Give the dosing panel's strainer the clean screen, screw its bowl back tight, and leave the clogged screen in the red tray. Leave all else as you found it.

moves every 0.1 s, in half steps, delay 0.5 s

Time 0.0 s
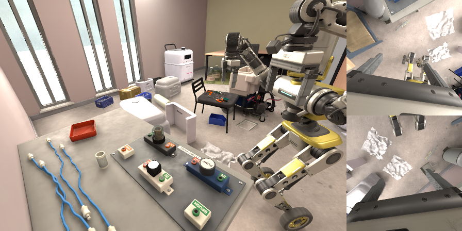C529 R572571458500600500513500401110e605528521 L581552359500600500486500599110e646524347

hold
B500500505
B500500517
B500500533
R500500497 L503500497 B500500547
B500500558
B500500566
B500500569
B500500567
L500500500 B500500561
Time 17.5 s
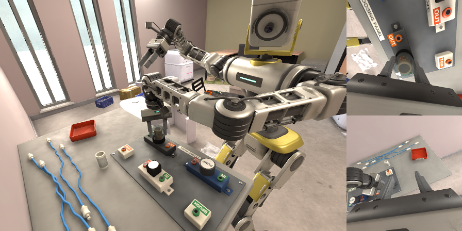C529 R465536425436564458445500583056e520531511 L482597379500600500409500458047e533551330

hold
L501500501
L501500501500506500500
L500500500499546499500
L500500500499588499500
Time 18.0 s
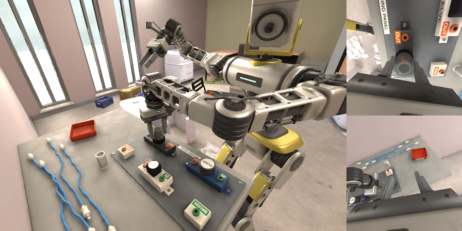C529 R465536425436564458445500583056e520531511 L482597378500600500414500448058e534552329

L500500500500606500500e500490497
L500500500500610500500
L500498500500612500500
L500500503500612500500
L499500501500610500500e499492501
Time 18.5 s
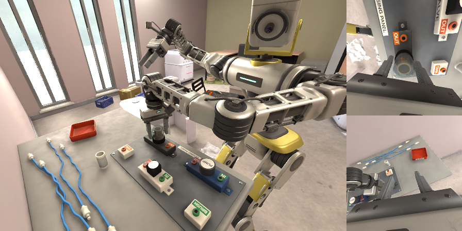C529 R465536425436564458445500583056e520531511 L482597378500600500405500470058e533552329

L500500500500610500500
L500500500500610500500
L500500500500610500500
L500500500500612500500e499494501
L500500500500612500500
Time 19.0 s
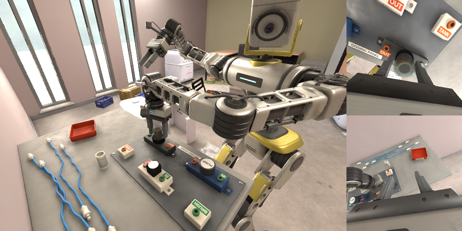C529 R465536425436564458445500583056e520531511 L482597379500600500425500566058e533550329

L500500500499610501500
L500502500499610501500
L500500500500610500500
L500500500499610499500e500488500
L500500500500612500500
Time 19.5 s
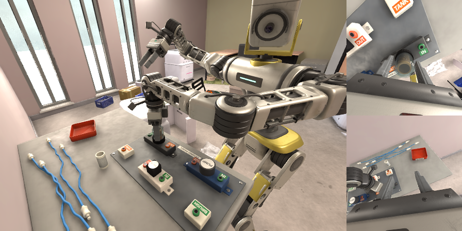C529 R465536425436564458445500583056e520531511 L482597379500600500520500598058e534549329

L499498501500612500500
L500498500500610500500
L500500500499610501500
L500500500499612501500
L500500500500612500500e499492499
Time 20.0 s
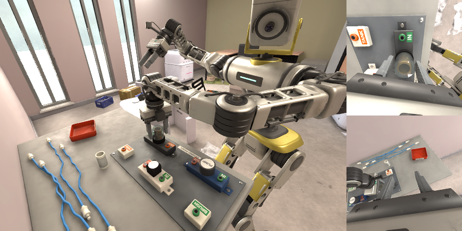C529 R465536425436564458445500583056e520531511 L482597379500600500594500533058e534548329

L500500500500610500500
L500500500500610500500
L500500500500610500500
L500500500500610500500
L500500500499612501500e499494499
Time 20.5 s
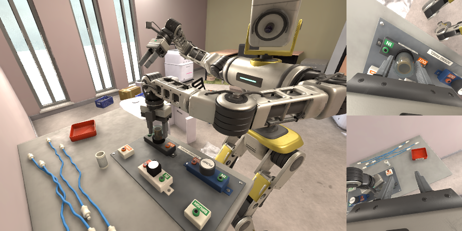C529 R465536425436564458445500583056e520531511 L482597379500600500576500435058e534547329

L499500501499604501500
L500500500500564500500
L500500500500522500500
L500500500500504500500
hold
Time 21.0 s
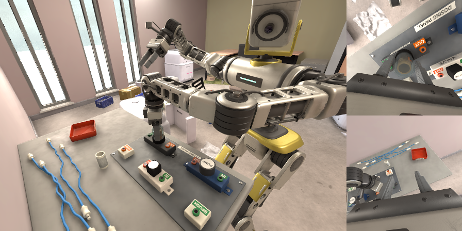C529 R465536425436564458445500583056e520531511 L482597379500600500483500401058e534547329

hold
L500500500500498500460
L500500500500500500460
L500500500500500500460
L500500500500500500490
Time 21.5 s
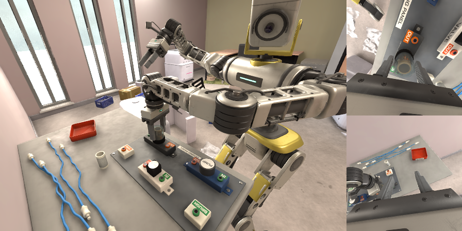C529 R465536425436564458445500583056e520531511 L482597379500600500446500416058e533547329

L500500500500492500490
L500500500500454500490
L500500500500412500500
L500500500500394500500e499496499
L500500500500390500500
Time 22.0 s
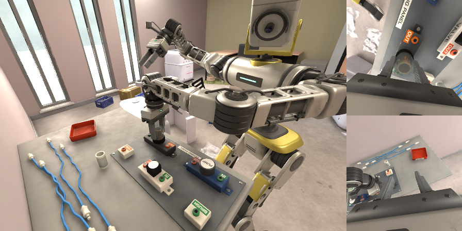C529 R465536425436564458445500583056e520531511 L482597379500600500446500416046e533547329

L500500500500388500500
L500500500500388500500
L500500500500390500500e500500500
L499500501501390501500
L499500501501388501500
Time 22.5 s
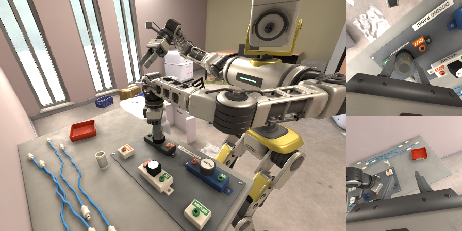C529 R465536425436564458445500583056e520531511 L482597379500600500518500402046e533547329

L499500501501388501500e499498499
L499500501501390501500
L499500501501390501500
L499500501501388501500
L499500501501388501500
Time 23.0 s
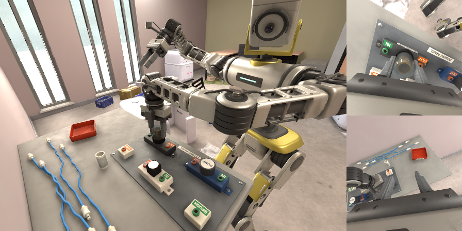C529 R465536425436564458445500583056e520531511 L482597379500600500594500466046e533548329

L499500501501390501500e499496499
L499500501501390501500
L499500501501388501500
L499500501500388503500
L497500500499390501500
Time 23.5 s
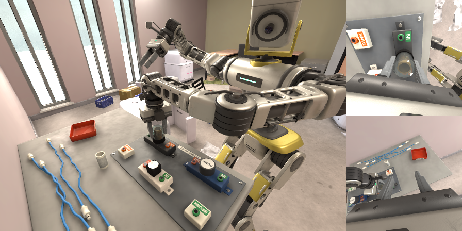C529 R465536425436564458445500583056e520531511 L482596379501600500577500564046e533548329

L497500500500390500500
L497500500500388500500e501496499
L497500500499388501500
L497500500500390500500
L497500500500390500500
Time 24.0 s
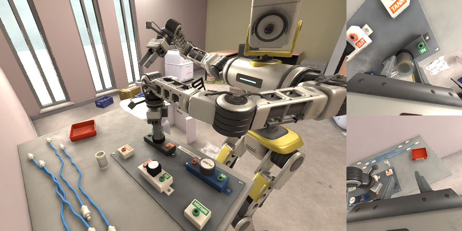C529 R465536425436564458445500583056e520532511 L482596379500600500484500599046e533549329

L499500499500388500500
L499500499500388500500
L499500499500388500500e499500501
L500500500500396500500
L500500500500436500500
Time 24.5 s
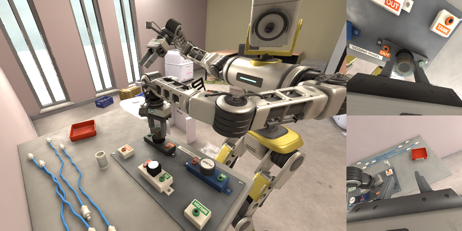C529 R465536425436564458445500583056e520531511 L482596379500600500407500536046e533550329

L500500500500478500500
L500500500500496500500
hold
L500500500500500500511
hold
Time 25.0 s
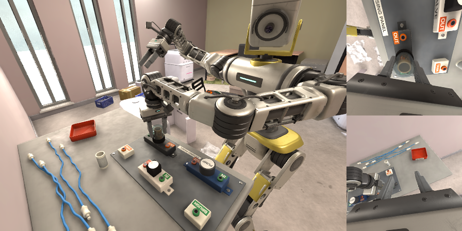C529 R465536425436564458445500583056e520531511 L482596379500600500414500449046e533551329

hold
hold
L500500500500508500500
L500500500500546500500
L500500500500588500500
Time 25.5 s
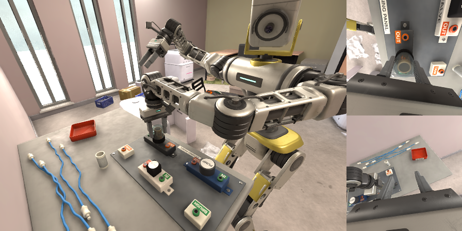C529 R465536425436564458445500583056e520531511 L482596379500600500415500448057e533551329

L500500500500606500500e501490496
L500500500500610500500
L500500500500612500500
L500498500500612500500
L500500500500610500500
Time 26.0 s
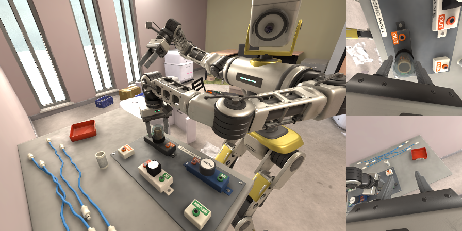C529 R465536425436564458445500583056e520531511 L482596379500600500402500479057e533551329

L500500500500610500500e499494501
L500500500500610500500
L500500500500610500500
L500502500500612500500e499496501
L500500500499612501500
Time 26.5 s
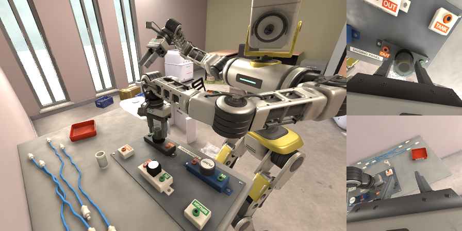C529 R465536425436564458445500583056e520532510 L482596379500600500432500574057e533550329

L500500500499610501500
L500500500500610500500
L500500500500610500500e499492499
L500500500500610500500
L500498500500612500500
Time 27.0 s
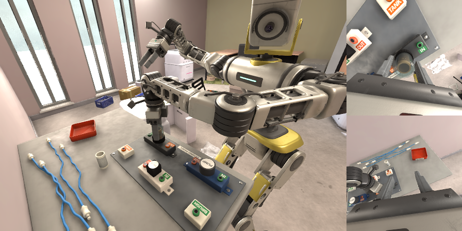C529 R465536425436564458445500583056e520531511 L482596379500600500530500595057e533548329

L500498500500612500500
L500502500499610501500e497492500
L499502501499610501500
L500500500500612500500
L500500500500612500500
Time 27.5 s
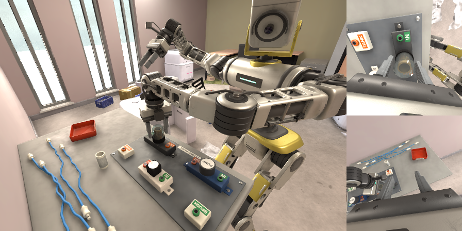C529 R465536425436564458445500583056e520532511 L482596379500600500597500523057e533548329

L500500500500610500500
L500500500499610501500
L500500500499610501500e499494499
L500500500500610500500
L500500500500610500500
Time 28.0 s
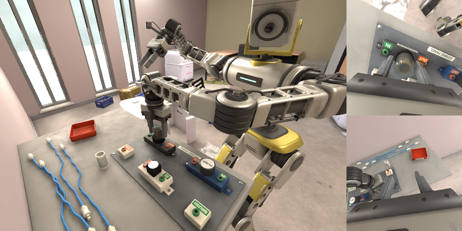C529 R465536425436564458445500583056e520531511 L482596379500600500569500427057e533547329

L500500500500604500500
L500500500500566500500
hold
hold
L500500500500500500500
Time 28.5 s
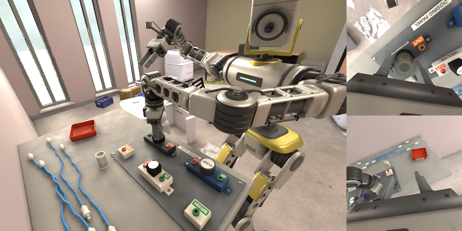C529 R465536425436564458445500583056e520531511 L482596379500600500473500404057e533547329

hold
L500500500500500500460
L500500500500500500460
L500500500500500500460
L500500500500500500490
L500500500500492500490
L500498500500454500490e499494499
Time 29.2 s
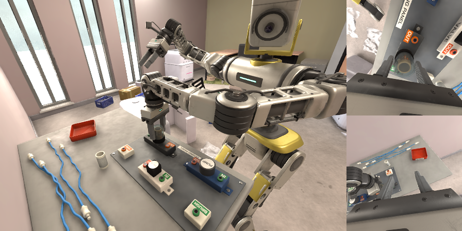C529 R465536425436564458445500583056e520531511 L482596379500600500446500416057e533547329

L500498500500412500500
L500498500500392500500
L500498500500390500500e499500499
L500498500500390500500
L501498501500390500500
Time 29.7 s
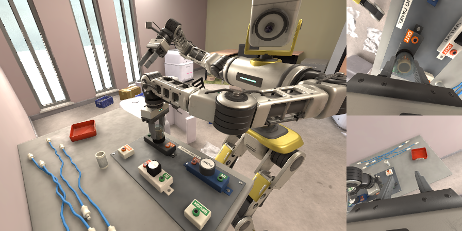C529 R465536425436564458445500583056e520531511 L482596379500600500452500412046e533547329

L501498501500388500500e500498500
L501498501500388500500
L500498503500390500500
L500498503501390501500e499498499
L500498503501388501500
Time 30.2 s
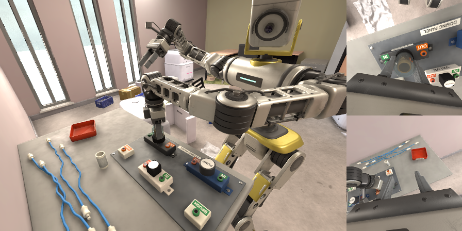C529 R465536425436564458445500583056e520531511 L482596379500600500556500417046e533547329

L499498501501388501500
L499498501501390501500
L499498501501390501500e499498499
L499498501501388501500
L499498501501388501500
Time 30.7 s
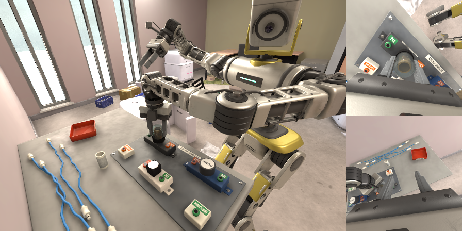C529 R465536425436564458445500583056e520531511 L482596379500600499600500496046e533547329

L499498501501390501500
L499498501501390501500
L497498500501388501500e499496499
L497498500501388501500
L497498500500388503500
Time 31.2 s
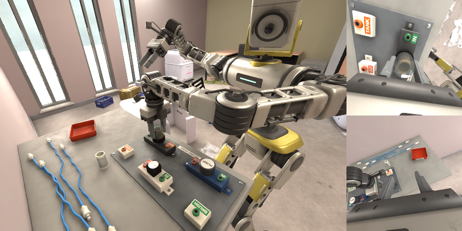C529 R465536425436564458445500583056e520532511 L482596379501600500553500585046e533548329

L497498500500390503500
L497498500499390501500
L497498500499388501500e500500503
L499498499499388501500
L499498499499390501500
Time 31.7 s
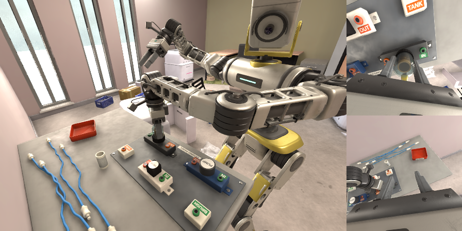C529 R465536425436564458445500583056e520532510 L482596379501600500454500589046e533548329

L499498499499390501500e499504501
L499498499499396501500
L499498499500434500500
L500500500500476500500
hold
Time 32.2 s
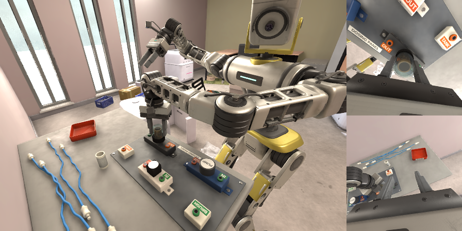C529 R465536425436564458445500583056e520531511 L482596379500600500400500495046e533550329

hold
L500500500499500501512
hold
hold
hold
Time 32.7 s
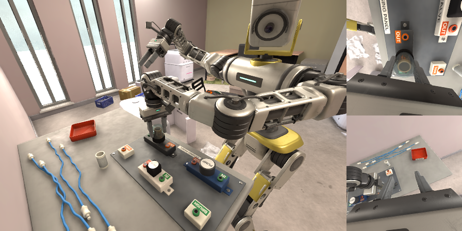C529 R465536425436564458445500583056e520531511 L482596379500600500415500448046e533551330

L500500500500508500500
L500500500500546500500e501490496
L500500500500588500500
L500500500500608500500
L500498500500610500500
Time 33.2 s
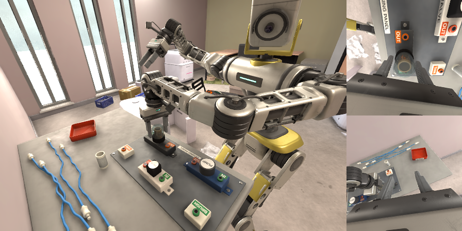C529 R465536425436564458445500583056e520531511 L482595379500600500415500448058e533551329

L500500500499610499500
L500500500499610499500e501490499
L500500500500612500500
L499500499500612500500
L500500500500610500500
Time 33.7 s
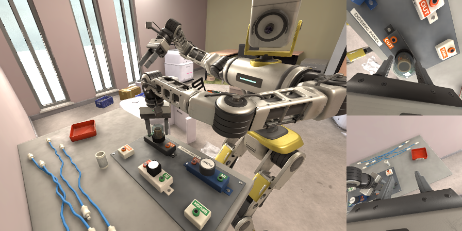C529 R465536425436564458445500583056e520531511 L482595379500600500402500520058e533550329

L501500501500610500500
L500500500500610500500e500494500
L500500500500610500500
L500500500500612500500
L500502500500612500500
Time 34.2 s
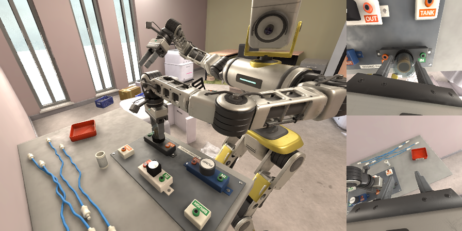C529 R465536425436564458445500583056e520532510 L482595379500600500468500595058e533549329

L500500500499610501500e500492497
L500500500499610501500
L500498500500610500500
L500498500500612500500
L500500500500612500500
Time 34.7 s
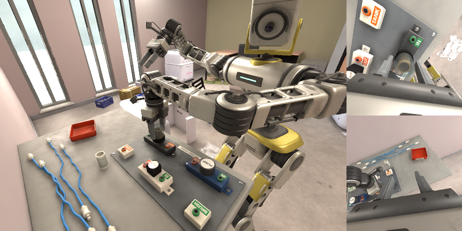C529 R465536425436564458445500583056e520531511 L482595379500600500566500575058e533548329

L500500500500610500500e499494499
L500500500499610501500
L500500500499610501500
L500500500500610500500
L500500500500612500500e499496499
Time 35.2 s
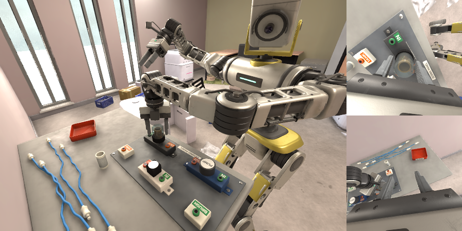C529 R465536425436564458445500583056e520531511 L482595379500600500598500481058e533548329

L500500500500612500500
L500500500500610500500
L500500500500610500500
L500500500499604501500e499496499
L500500500499564501500
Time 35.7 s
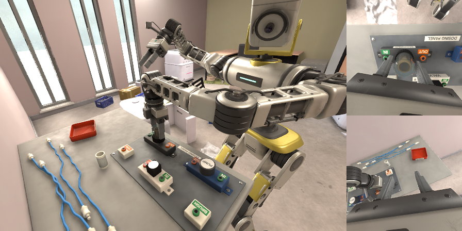C529 R465536425436564458445500583056e520531511 L482595379500600500534500406058e533547329

L500500500500522500500
hold
L500500500500500500500
L500500500500500500460
L500500500500500500460
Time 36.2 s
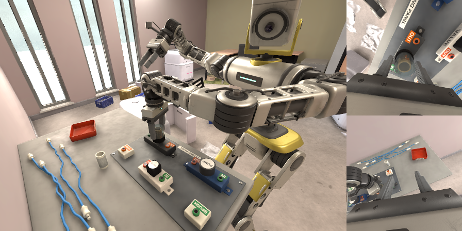C529 R465536425436564458445500583056e520531511 L482595379500600500448500415058e533546329

L500500500500500500490
L500500500500500500490
L500500500500492500490
L500500500500454500500
L500500500500412500500
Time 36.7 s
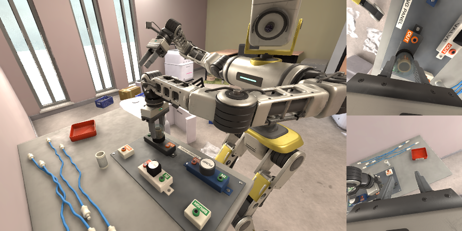C529 R465536425436564458445500583056e520531511 L482595379500600500446500416046e533546329

L500500500500392500500e499498501
L500498500500390500500
L500498500500390500500
L500498500500390500500e499500499
L499498501501388501500
L499498501501388501500
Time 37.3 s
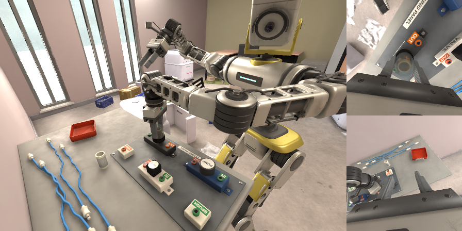C529 R465536425436564458445500583056e520531511 L482595379500600500487500401046e533546329

L499498501501390501500e499498499
L499498501501390501500
L499498501501388501500
L499498501501388501500e500500497
L499498501501390501500
